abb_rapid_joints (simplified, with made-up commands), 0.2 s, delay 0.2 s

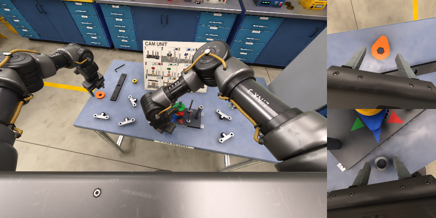R joints 86 -14 -126 99 -70 -18 59, 412 -15 871, 22 -16 -96, -57 -82 0, 56. L joints 82 31 -108 56 -66 -10 -5, 654 421 906, 15 23 -96, 85 -53 0, 74. Torso joints 839. Base. Head 0 57. Camera 121 0 1521, 54 0 -84, 0 -100 0
T_ROB_R: MoveAbsJ [85.5,-13.8,-125.5,98.6,-70.1,-17.8,58.8], v10, fine, tool0;
T_ROB_R: g_MoveTo 55.7;
T_ROB_L: MoveAbsJ [82.0,30.7,-107.8,55.5,-66.2,-9.6,-5.0], v10, fine, tool0;
T_ROB_L: g_MoveTo 73.7;
Set_torso [838.9];
Set_base [0.0,0.0,0.0];
Set_head [0.1,57.3];

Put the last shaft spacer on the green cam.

T_ROB_R: MoveAbsJ [84.8,-13.8,-126.0,98.0,-69.8,-18.5,58.4], v20, fine, tool0;
T_ROB_R: g_MoveTo 24.7;
T_ROB_L: MoveAbsJ [81.9,30.6,-107.8,55.3,-66.1,-9.5,-5.1], v10, fine, tool0;
Set_base [-0.1,0.0,0.0];
Set_head [0.2,57.3];
